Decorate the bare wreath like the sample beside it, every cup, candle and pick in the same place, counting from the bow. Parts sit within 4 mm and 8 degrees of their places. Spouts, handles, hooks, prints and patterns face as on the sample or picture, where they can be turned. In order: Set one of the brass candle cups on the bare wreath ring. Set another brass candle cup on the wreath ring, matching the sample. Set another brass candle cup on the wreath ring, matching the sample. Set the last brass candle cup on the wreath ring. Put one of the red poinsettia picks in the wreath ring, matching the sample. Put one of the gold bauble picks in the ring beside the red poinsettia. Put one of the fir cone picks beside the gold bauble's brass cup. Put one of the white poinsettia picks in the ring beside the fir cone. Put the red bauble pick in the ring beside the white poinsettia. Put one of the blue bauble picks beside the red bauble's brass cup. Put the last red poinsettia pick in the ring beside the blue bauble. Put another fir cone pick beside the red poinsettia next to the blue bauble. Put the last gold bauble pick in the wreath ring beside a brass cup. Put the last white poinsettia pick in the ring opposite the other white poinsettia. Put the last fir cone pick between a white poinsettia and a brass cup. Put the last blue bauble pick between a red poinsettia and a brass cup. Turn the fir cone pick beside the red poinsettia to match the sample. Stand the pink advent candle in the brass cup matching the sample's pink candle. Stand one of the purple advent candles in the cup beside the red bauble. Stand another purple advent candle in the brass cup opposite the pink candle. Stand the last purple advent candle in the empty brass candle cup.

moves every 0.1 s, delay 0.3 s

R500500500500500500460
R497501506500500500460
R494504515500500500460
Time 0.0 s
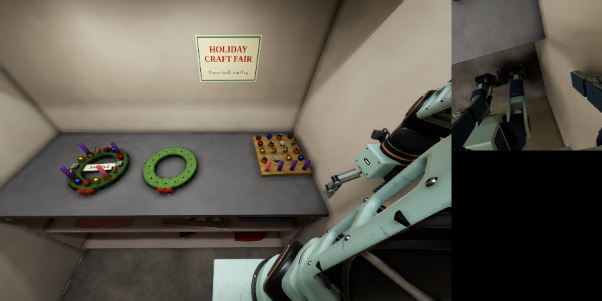C546 R596612312500600500600500501138e539501260

R490507526500500500460
R485509537500500500460
R482510543500500500460
R481511545500500500463
R481511546
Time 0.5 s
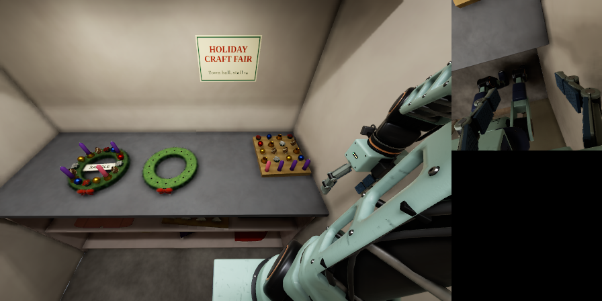C546 R592614323500600500600500501083e542501265

R481511545
R481511545
R482511545
R481511546501499500500
R481511546
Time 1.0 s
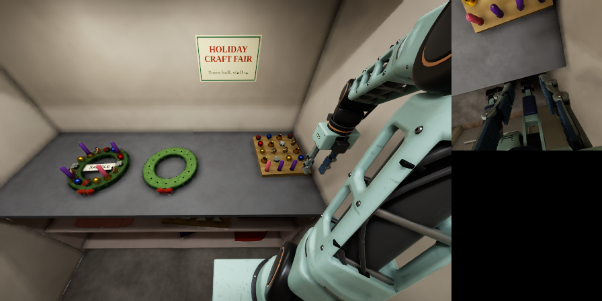C546 R581620348500600499600500501046e549504281

R481511545
R481511545
R481511545
R483511543
R486509536
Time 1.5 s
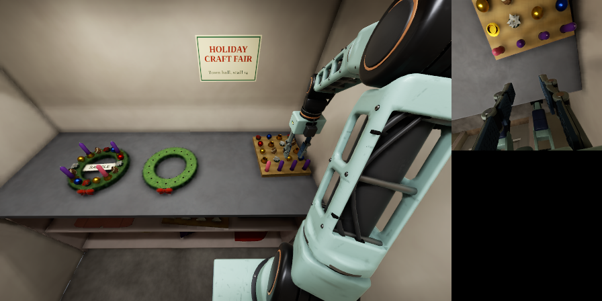C546 R571626373500600499600500502046e552513300

R489507526
R494503515
R498501505
hold
R500500500501500501500
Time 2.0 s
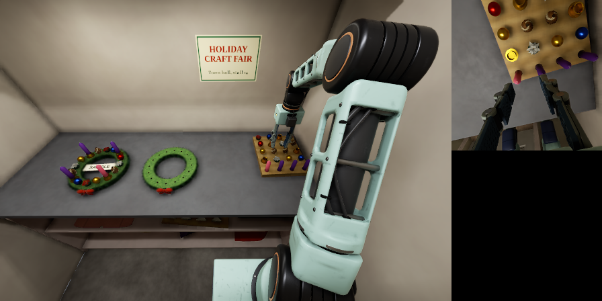C546 R564631390501600499600499502046e552521313

hold
hold
B503503500
B511510500
R500500500 B519517500
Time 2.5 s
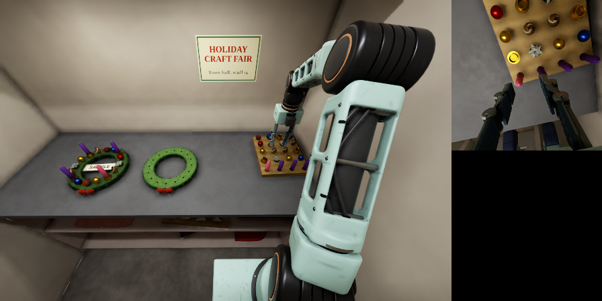C546 R564631390500600500600500502046e552521313

B523519500
B519516500
B510509500
hold
hold
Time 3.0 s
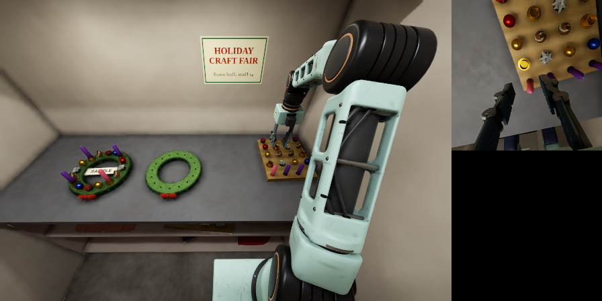C546 R564631390500600500600500502046e553521312

hold
hold
hold
hold
R500508500
R500516499
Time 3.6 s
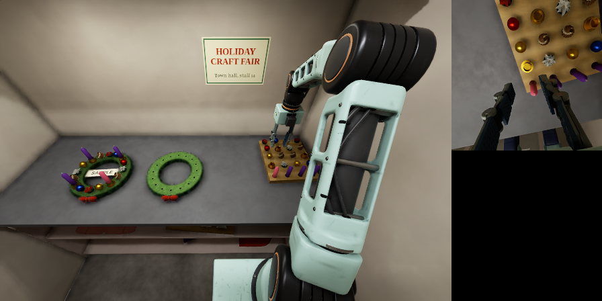C546 R564631390500600500600500502046e552521313

R500525499
R500529499
R500527499
R500518500
R500508499
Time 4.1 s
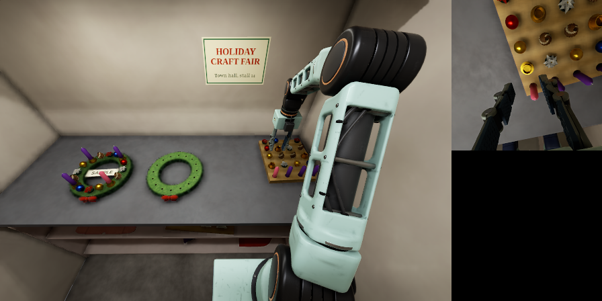C546 R564640389500600500600500502046e553524316

hold
hold
R500500500
R500502500
R500509500
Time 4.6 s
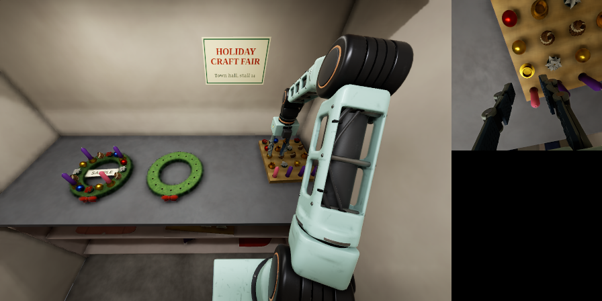C546 R564645389500600500600500502046e554525318

R500518500
R500530501
R500537501
R501534500
R501527499
R500520500
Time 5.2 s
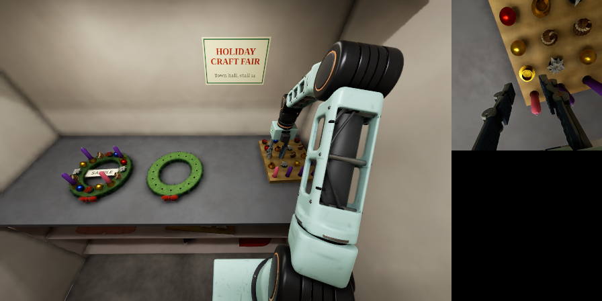C546 R564655389500600500600500502046e555531323

R500515500
R500508500
hold
hold
R500500500500500500471
